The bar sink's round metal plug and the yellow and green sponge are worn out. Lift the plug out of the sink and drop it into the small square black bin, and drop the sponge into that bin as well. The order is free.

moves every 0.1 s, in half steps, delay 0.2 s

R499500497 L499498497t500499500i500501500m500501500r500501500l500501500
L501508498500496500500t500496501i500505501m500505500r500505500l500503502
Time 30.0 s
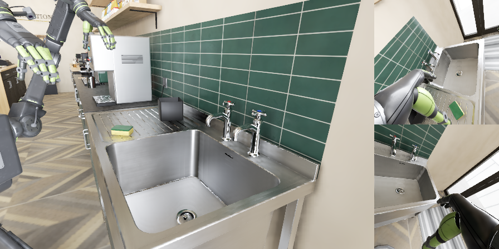C518 R402516395500600500596500471096t515488623i521606624m504606625r487607622l472604602e342500343 L408494484500600501404500529096t515512623i521394624m504394625r487393622l472396602e346507500

L503522502500488500500t500495501i500507501r500505500
R501498498 L507540507500478500500t500494501m500505500r500505500
L510554511500470500500t500496501i500501500m500501500r500504500l500504502
L509560513502466501500t500490502i500504501m500502500
L509564513502464501500t500499500i500501500m500501500
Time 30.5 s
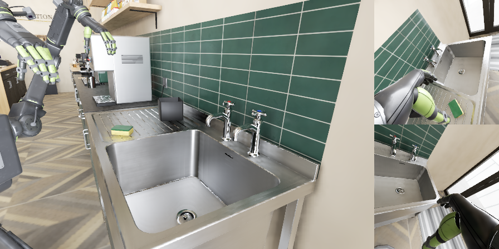C518 R402516395500600500596500471096t515488623i521606624m504606625r487607622l472604602e342500343 L409500486500600501401500517090t515506624i521402625m504400625r488399622l472399604e344510504

L510566511500464500500t500494501i500504501m500502500
L511566512499466502500t500488501i500506501m500504500
L510564514499464502500t500503499i500498499m500501500
L510564514500464500500i500496499
L510566514502464501500m500499500
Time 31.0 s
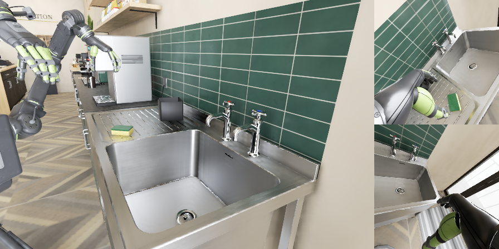C518 R402516396500600500596500471096t515488623i521606624m504606625r487607622l472604602e342500343 L412518490499600500401499484074t515494626i521407627m504403625r488401622l472402605e338518513

L510566514502464501500
L511566512500464500500e488508507
L511566512500464500500t500501500
L510564514502464501500
L510566514501464503500
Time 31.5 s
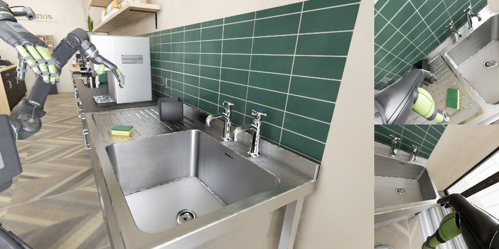C518 R402516396500600500596500471096t515488623i521606624m504606625r487607622l472604602e342500343 L415537495499600500413499451087t515504624i521402625m504402625r488401622l472402605e335522516

L510566514499464502500
L510566514500464500500
L510566514502464501500
L510566514502464501500
L510566514500464500500
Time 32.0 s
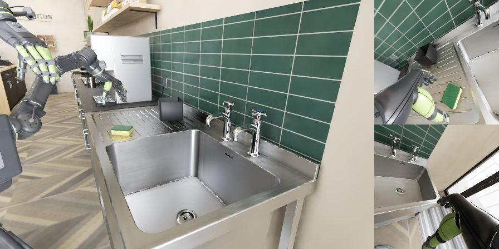C518 R402516396500600500596500471096t515488623i521606624m504606625r487607622l472604602e342500343 L417555499499600499434499425087t515505624i521402625m504402625r488401622l472402605e335522516

L510564514500464500500
L509562513501464503500
L509560513501466503500
L507550512500474500500
L505534508500482500500
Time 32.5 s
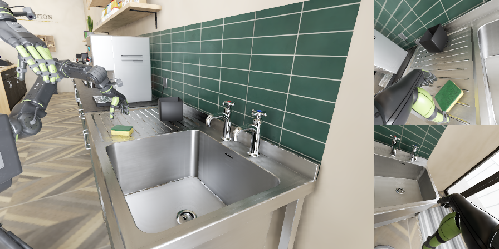C518 R402516396500600500596500471096t515488623i521606624m504606625r487607622l472604602e342500343 L420572503498600499460498409087t515505624i521402625m504402625r488401622l472402605e342520515

L501518503500488500500
hold
hold
hold
L501498498
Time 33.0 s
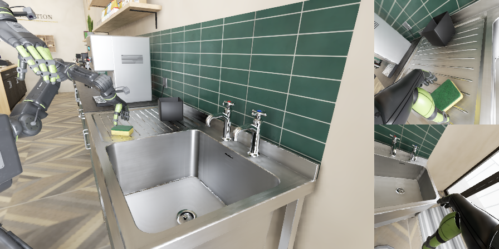C518 R403516395500600500596500471096t515488623i521606624m504606625r487607622l472604602e342500343 L421580505498600498475498403087t515505624i521402625m504402625r488401622l472402605e347521515

hold
L502496497
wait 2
L501500498
L501514506
L499532513
L497544512
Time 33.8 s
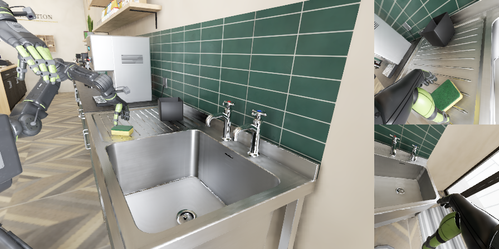C518 R402516395500600500596500471096t515488623i521606624m504606625r487607622l472604602e342500343 L421580505498600498474498403087t515505624i521402625m504402625r488401622l472402605e348521514

L498548506t500499500i500501500r500503500l501501501
L501542503t500491501i500504501m500503500l501502501
L500532500t500497500i500502500l500501501
L499516497t500489501i500506501m500504500l500501500
Lt500502499i500500499m500501500
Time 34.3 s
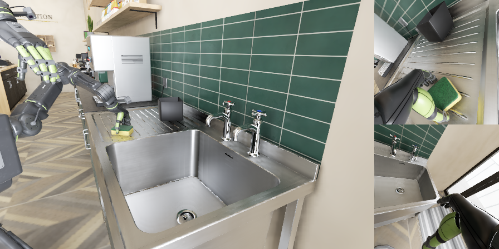C518 R403516396500600500596500471096t515488623i521606624m504606625r487607622l472604602e342500343 L421592508498600498474498403081t515500625i521405626m504404625r488404622l473404606e349525518

hold
hold
Li500499500
Lt500501500
Lt500487500i500513500m500512500r500512500l499513501
Li500512500
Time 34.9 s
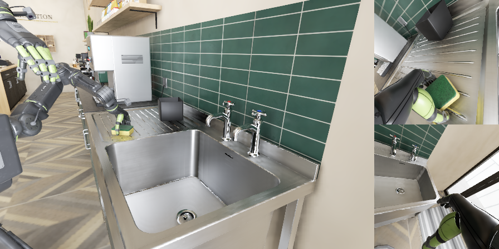C518 R403516395500600500596500471096t515488623i521606624m504606625r487607622l472604602e342500343 L421593508498600498474498403081t515501624i521405625m504405625r488404622l473408608e350526518

Lt500488500i500511500m500512500r500512500l500512500
Lt500489500i500512500m500512500r500512500
Lt500489500i500512500m500512500r500512500l500505500
Lt500499500i500510500m500505500r500505500
Lt500503500i500506500m500505500r500505500l500503500
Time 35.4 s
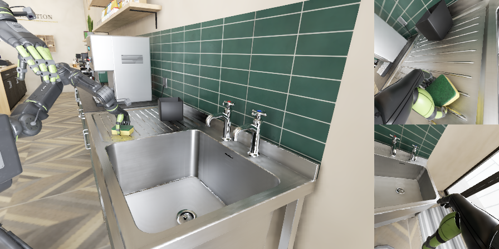C518 R403516396500600500596500471096t515488623i521606624m504606625r487607622l472604602e342500343 L421593508498600498474498403055t515489624i521419626m504420626r488420622l473422609e350526518

Lt500493499i500504499m500503499r500506500l500504500
Lt501476497i500509498m500506498l500503500
Lt502463493i499515496m500509497
L505488503501502498500t502463491i499518496m500510497r500504499l500502500
L511468512504504498500t502470491i500518496m500511498r500507499l500505500
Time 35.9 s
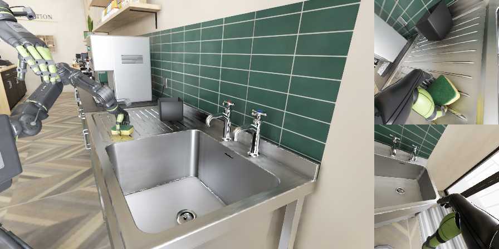C518 R403516396500600500596500471096t515488623i521606624m504606625r487607622l472604602e342500343 L421593508498600498474498403040t516483624i521428625m504428625r487429622l472428609e350526518

L519446522506506494500t501480494i500514497r500508500l500507500
L529428533507510493500t499489497i500510498m500507499r500508500l501507500e482486491
L535420542508512491500t499494499i500507499m500505500r500507499l501506500
L538418548508512491500t498496500i500506500r501507499l501505500
L544422554511512490500t498497500i500505500m500503500
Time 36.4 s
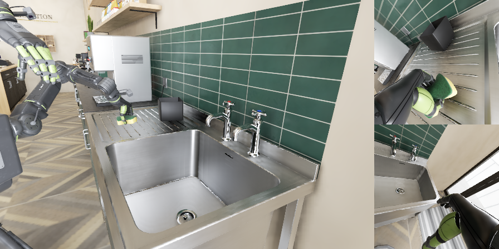C518 R403516395500600500596500471096t515488623i521606624m504606625r487607622l472604602e342500343 L426581514502600502468503405020t517470622i521435624m504436624r487435622l472435609e347524517

L546428558512514489500t498496499i500505499r500505499l500503500
L549434560512514489500t499494499i500504499r500505499l500503500
L551438564510514488500t499494499
L552444567510514488500i500503499e518508505
L554452571512516489500t498493499e524510504
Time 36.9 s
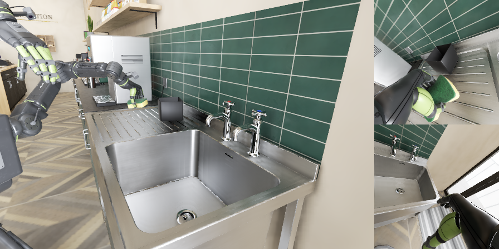C518 R402516396500600500596500471096t515488623i521606624m504606625r487607622l472604602e342500343 L439562530512599511458515410030t517481625i521435626m504436625r487439622l472439610e347523516

L555458569513514487500
L554464568510514488500m500502500
L544472557509512489500t499492500i500503500
L532480542508508491500
L519488522506504494500
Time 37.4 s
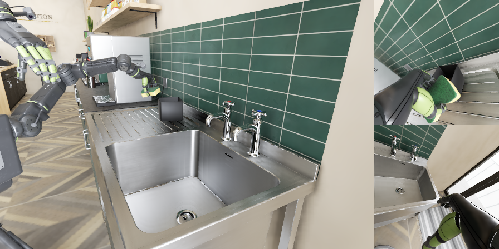C518 R403516395500600500596500471096t515488623i521606624m504606625r487607622l472604602e342500343 L453551547523596516449526418034t516483625i521434626m504436626r487440622l472440610e354527517

L507494507
hold
hold
hold
hold
hold
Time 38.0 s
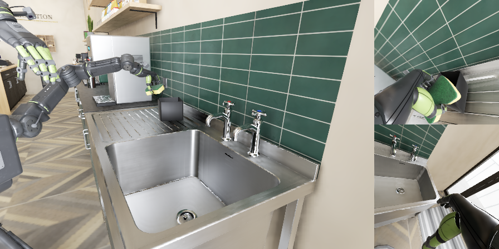C518 R403516395500600500596500471096t515488623i521606624m504606625r487607622l472604602e342500343 L458548554527594519447531421036t516485625i521433626m503436626r487440622l472440610e357528518

L499496494
hold
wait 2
L514500519504500500500
L532502539511500502500
L547506559516498505500
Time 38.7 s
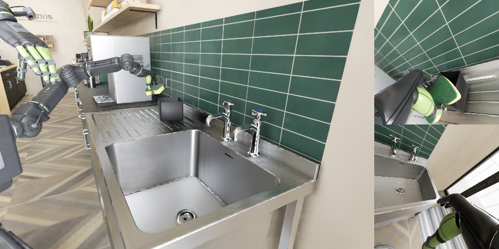C518 R403516395500600500596500471096t515488623i521606624m504606625r487607622l472604602e342500343 L458548554527594519447531421036t516485625i521433626m503436626r487440622l472440610e357528518

L558510573518498505500
L557528570519498503500
L547548559516500501500
L532564542510500499500
L520572525
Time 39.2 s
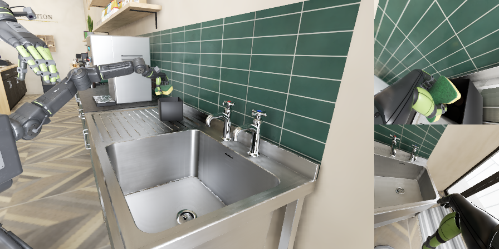C518 R403516396500600500596500471096t515488623i521606624m504606625r487607622l472604602e342500343 L470551569523592531446539425036t516485625i521433626m503436626r487440622l472440610e374532512

L513562513
L507546507t499490499m501502499r500502499
L502520501t499495499i500497500m500495500r500495501l499493501
Lt498505499i500485500m500483500r500485501l499479501
L497498498t499511499i500479499m500479499r501475500l501473499
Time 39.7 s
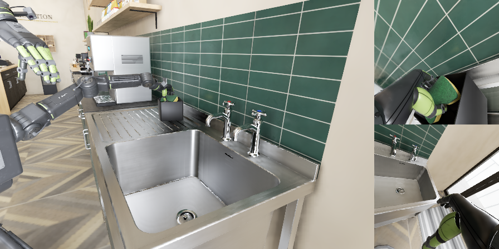C518 R403516396500600500596500471096t515488623i521606624m504606625r487607622l472604602e342500343 L477567577523591535446542427036t516485625i521433626m503436626r487440622l472440610e381540513

Lt499510500i500482499m501484499r501480498l501480498
Lt499507500i500489499m500488499r501485498l502490498
Lt500502499i500497499m500494499l501496499
Ll500497499
Lt500499500i500501500
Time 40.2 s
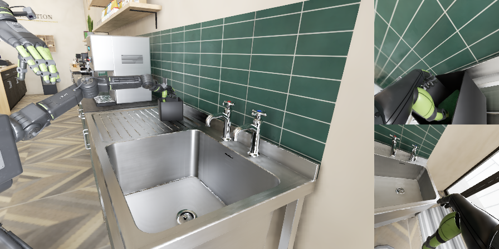C518 R403516395500600500596500471096t515488623i521606624m504606625r487607622l472604602e342500343 L477569577523591535446542427073t515498625i521408626m504411626r488411622l472410609e381541513

L498496496
hold
Lr500501500
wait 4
L497496498
hold
hold
hold
L493474493t500496500i500505500m500505500r500505500l500505501
L488448490
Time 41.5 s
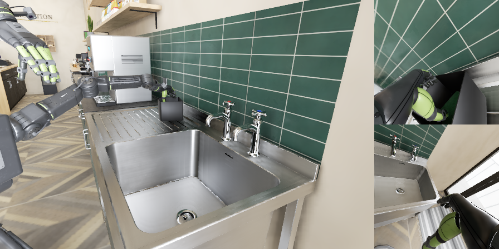C518 R403516395500600500596500471096t515488623i521606624m504606625r487607622l472604602e342500343 L477569577523591535446542427074t515497624i521409625m504408625r488409622l472408608e381541513

L480422480500502500500t500496500i500505500m500505500r500505500l500504500e483468494
L473412471500508500500t500491500i500509500m500509500r500508500l500505499e469462499
L466416461500516496500t500489500i500510500m500511500r500510500l500505499e441470517
L458432454497524493500t500496500i500502500m500501500r500505500l500503498e423484531
L455448452497530491500i500501500m500501500l499499499
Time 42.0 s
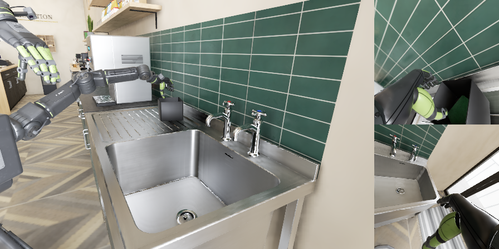C518 R403516395500600500596500471096t515488623i521606624m504606625r487607622l472604602e342500343 L473554573524591535445542428060t515491625i521416625m504416625r488416622l473417611e377534512

L454462449497532491500t500497500i500503500m500501500r499502500l499501500
L456472446497534491500t501482497i500511498m500507499l500502500
L458476444497536491500t500499500i500501500m500501500r500502500
L458478444497538491500t500502500i500499500m500501500
L458476444498538489500i500497501m500500501
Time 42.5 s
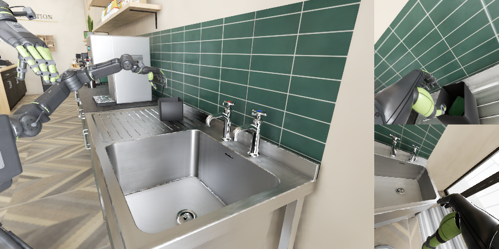C518 R402516396500600500596500471096t515488623i521606624m504606625r487607622l472604602e342500343 L463542562538589526433546442047t515484625i521423625m504422625r487423622l472420609e355536523

L458476444497536491500e455544518
L459478445497536491500e461534513
L458476447497536491500e469536511
L457476448497536491500e475534510
L460478451498536492500e483532508
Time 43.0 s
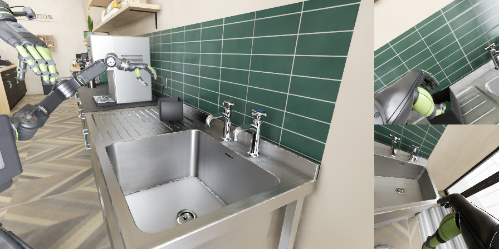C518 R402516396500600500596500471096t515488623i521606624m504606625r487607622l472604602e342500343 L451536548553584509422552466043t515482624i521424625m504424625r488424622l473422609e341548530

L464480453498534492500
L471484460497528493500
L479486470498518496500
L489492481499510497500
hold
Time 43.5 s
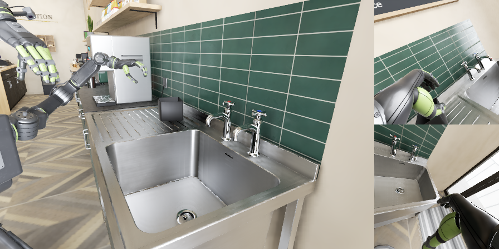C518 R402516396500600500596500471096t515488623i521606624m504606625r487607622l472604602e342500343 L439530534560579487420560492043t515482624i521424625m504424625r488424622l473422609e336556532

hold
hold
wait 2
L504498498499500502500
L506500499
L504500498
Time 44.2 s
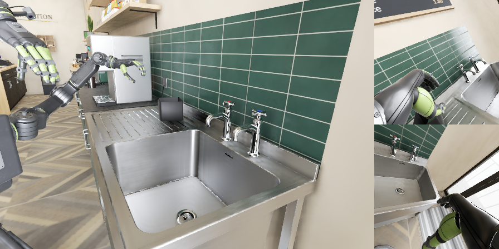C518 R402516396500600500596500471096t515488623i521606624m504606625r487607622l472604602e342500343 L438530532561578484421561495043t515482624i521424625m504424625r488424622l473422609e336557532

hold
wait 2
L505502496
L513514494496502502500
L526528493492502505500
L538540489488504507500e527520503
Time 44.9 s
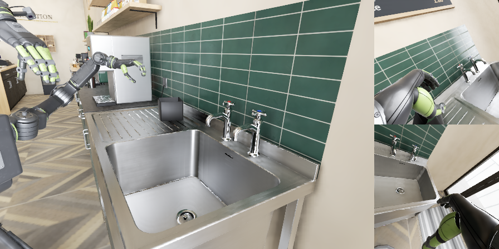C518 R402516396500600500596500471096t515488623i521606624m504606625r487607622l472604602e342500343 L439530532560578484420560494043t515482624i521424625m504424625r488424622l473422609e336557532

L548552481486504510500e538526503
L556566472485506512500e544526502
L565576461484506514500e548526500
L571582448485508516500e557526496
L576586435485510519500e564524494
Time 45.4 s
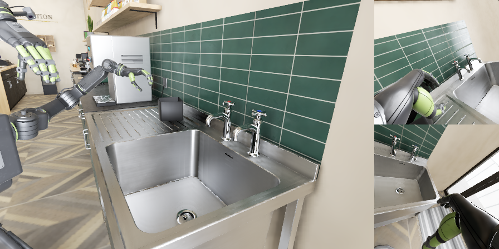C518 R402516396500600500596500471096t515488623i521606624m504606625r487607622l472604602e342500343 L447541529554580475416554492043t515482624i521424625m504424625r488424622l473422609e344562532

L580590421484510521500e571522489
L580590406487512520500e576518482
L574590393493512522500e578516474
Re502500504 L568586384498512522500e581508471
L562580378500514522500e580500464
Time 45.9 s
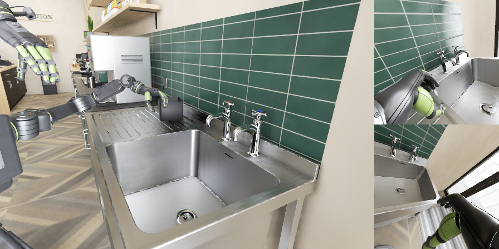C518 R403516396500600500596500471096t515488623i521606624m504606625r487607622l472604602e342500343 L469567509535583457407536494043t515482624i521424625m504424625r488424622l473422609e362568529

Re503498502 L555570374504514519500e579490458
L545572375509512520500e574484452
L536558385514510516500e568476451
L527550396518508512500e560472451
L522542407521508509500e554468449
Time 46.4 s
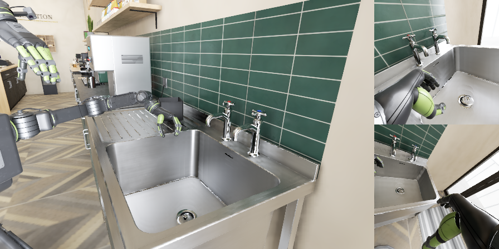C518 R403516395500600500596500471096t515488623i521606624m504606625r487607622l472604602e342500343 L483587479514588455402518505043t515482624i521424625m504424625r488424622l473422609e383568519

L519534419522506507500e548462448
L516526434523504505500e541460448
L514518449523502501500e534460451
L512510463524502499500e528460454
L511504472523502498500e521462456
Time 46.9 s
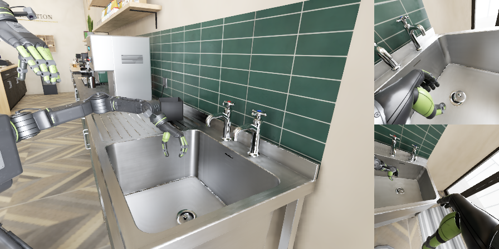C518 R403516395500600500596500471096t515488623i521606624m504606625r487607622l472604602e342500343 L490601453501596473401505515043t515482624i521425625m504424625r488424622l473422609e398558504

L510498478521500497500e515466462
L509496487518498498500e511474469
L507492493515498495500e507474474
L505492496512500496500e503478481
L502494497e503488488
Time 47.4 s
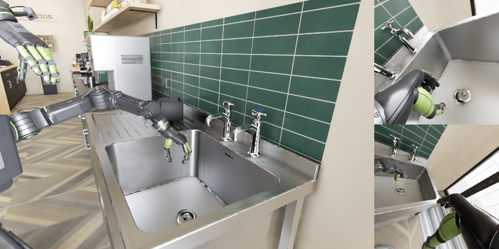C518 R403516395500600500596500471096t515488623i521606624m504606625r487607622l472604602e342500343 L494602447503600492401504516043t515482624i521425625m504424625r488424622l473422609e403549493

L499496497503500499500
L498498499
hold
hold
hold
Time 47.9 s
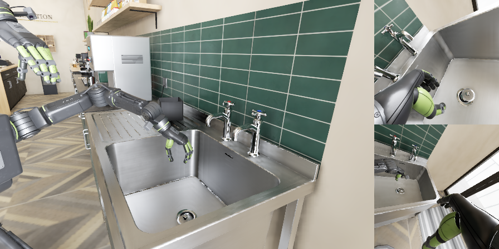C518 R403516395500600500596500471096t515488623i521606624m504606625r487607622l472604602e342500343 L495602447504600498401505516043t515482624i521424625m504424625r488424622l473422609e404545490

hold
L496496500
L493496500
R497498498
hold
L498496499
hold
L499502497
L501518491501500498500e507514497
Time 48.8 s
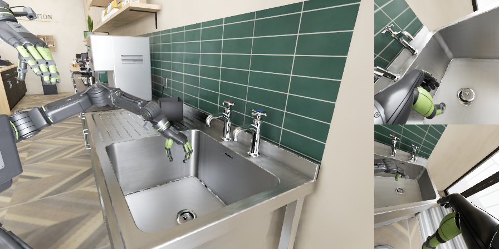C518 R403516395500600500596500471096t515488623i521606624m504606625r487607622l472604602e342500343 L494602447504600498401505516043t515482624i521424625m504424625r488424622l473422609e403545490

L505538484e514534497
L510560478499498497500e522550492
L514574475e524546482
L514582471e524538470
L515584469500500496500e527542465
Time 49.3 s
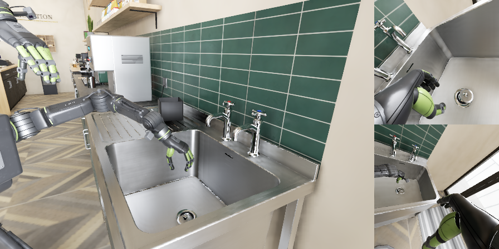C518 R403516395500600500596500471096t515488623i521606624m504606625r487607622l472604602e342500343 L497612443506600498401506515043t515482624i521425625m504424625r488424622l473422609e406551489

L515586469500498496500e522554469
L514582471
L513578473
L511566476499498497500
L507548481
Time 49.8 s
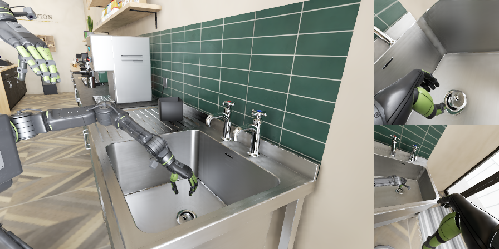C518 R403516395500600500596500471096t515488623i521606624m504606625r487607622l472604602e342500343 L501635436507600499401507514043t515482624i521425625m504424625r488424622l473422609e412564480

L505528489
L500510496501500498500
L498500499
hold
hold
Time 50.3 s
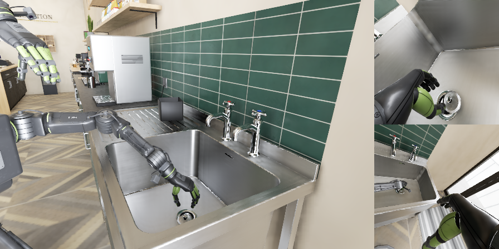C518 R403516395500600500596500471096t515488623i521606624m504606625r487607622l472604602e342500343 L503645433508600499401508513043t515482624i521425625m504424625r488424622l473422609e415572474

L498498499
L498506499e502498494
L498522496e504500483
L498532496e506502475
L498532499e506504475
L500518500e504504483
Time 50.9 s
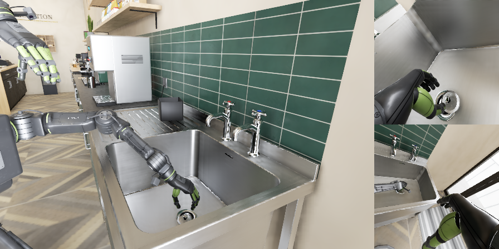C518 R403516395500600500596500471096t515488623i521606624m504606625r487607622l472604602e342500343 L503648432508600499401509513043t515482624i521425625m504424625r488424622l473422609e415572472

Le503502492
hold
hold
hold
L498516499t500499500i500501500m500501500r500503500l500503500
L498534499t501490499i500505499m500503499e499540497
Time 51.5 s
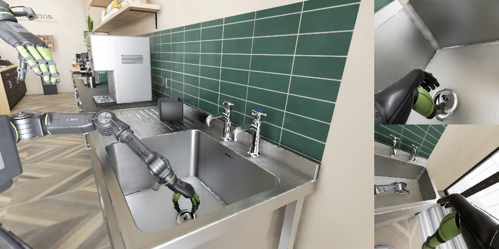C518 R403516395500600500596500471096t515488623i521606624m504606625r487607622l472604602e342500344 L504653432508600499401508513043t515482624i521425625m504424625r488424622l473422609e416572468

L498538499t500497500i500503500m500503500r500503500e496544500
L499528502t501489498i500506499m500504499l500501500e496534500
L498514499t499502500i500499500m500499500e499522497
Lt499503501m500500501
Li500498501m500500501
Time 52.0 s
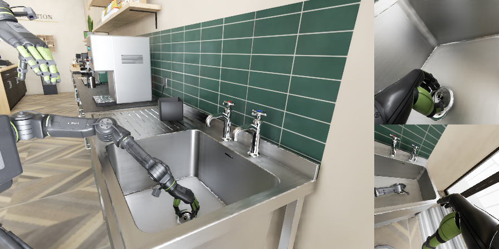C518 R403516395500600500596500471096t515488623i521606624m504606625r487607622l472604602e342500344 L504660432508600499401508513032t516475624i521429625m504428625r488427622l473425609e416580468

Lm500501500
Lt500495500i500504500m500506499r500505500l500505500
Li500506500
Lt500495500m500505500r500505500l500505500
Lt500496500i500505500m500504500r500505500l500505500
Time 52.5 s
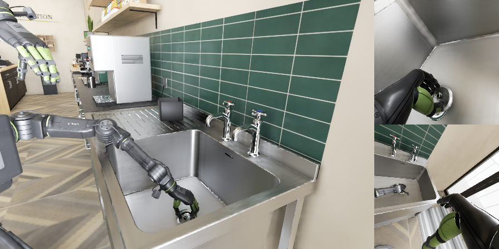C518 R403516395500600500596500471096t515488623i521606624m504606625r487607622l472604602e342500343 L504661432508600499401508513030t515476624i521430625m504431625r488430622l473428609e416581468

Lt500496500i500506500m500504500r500505500l500505500
Lt500495500i500505500m500504500r500505500l500505500
Lt500495500i500506500m500504500r500505500l500505500
Lt500501500i500502500m500504501r500505500l500505500
Li500501499m500504500r500504500l500505500
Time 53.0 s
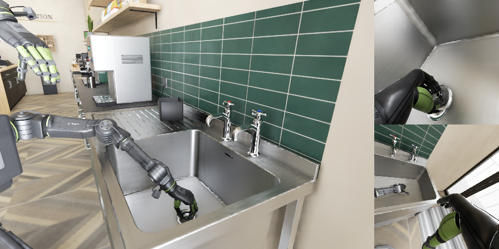C518 R403516395500600500596500471096t515488623i521606624m504606625r487607622l472604602e342500343 L504661432508600499401508513017t515470625i521438626m504437625r488438622l472436609e416581468

Lt500496499i500503499m500500499r500505500l500505500
Lt501483495i500509497m500502498
Lt503471489i499515495m500505497
Lt504466485i499519493m500509497
Lt505468486i498520492m501509496
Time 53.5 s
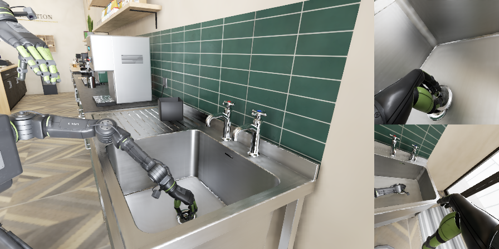C518 R403516395500600500596500471096t515488623i521606624m504606625r487607622l472604602e342500343 L504661432508600499401508513014t515469624i521439626m504440625r488445622l472443609e416581468

Lt505470487i498522491
hold
hold
L496474507500498500500
L496448514501494498500e495476533
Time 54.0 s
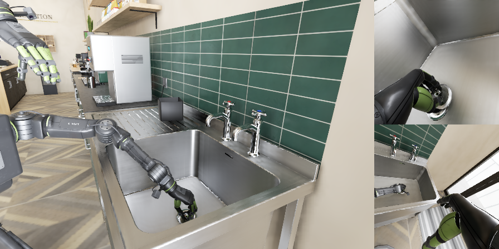C518 R403516395500600500596500471096t515488623i521606624m504606625r487607622l472604602e342500343 L504661432508600499401508513010t514465623i523438626m504440625r488445622l472443609e416581468

L495418523502490497500
L491402525502490497500
L492392528502490497500t507471487i496522491m500509496
L492392528501488498500e486444536
L493390529501488498500e482440531
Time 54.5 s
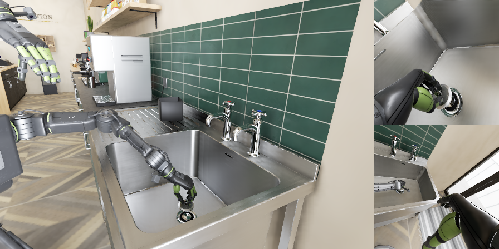C518 R403516395500600500596500471096t515488623i521606624m504606625r487607622l472604602e342500344 L503643437511599501401511506010t514465623i523439626m504440625r488445622l472443609e414572477

L493392529501488498500
L492392531502488497500
L490392530502488497500
L491392532504488498500e481458519
L489394538504486498500e480456516
